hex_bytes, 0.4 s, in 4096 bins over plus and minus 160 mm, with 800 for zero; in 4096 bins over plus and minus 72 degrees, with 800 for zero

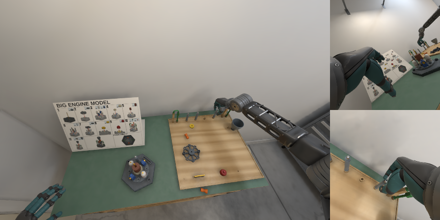R 337 636 497, 0 100 0, -13 0 99, 14, tips 15 26 124, 15 67 126, 6 43 74, -10 40 66. L -390 571 16, 34 64 68, -27 76 -58, 96, tips 15 12 123, 21 -106 124, 4 -106 125, -13 -107 122. Base. Camera 721, 0 78 62, 100 0 0

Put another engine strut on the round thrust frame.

802802823800800800F7180283C8018087A0802800800800800800800800800800800800800000800800800800800800800800800800800800800800800
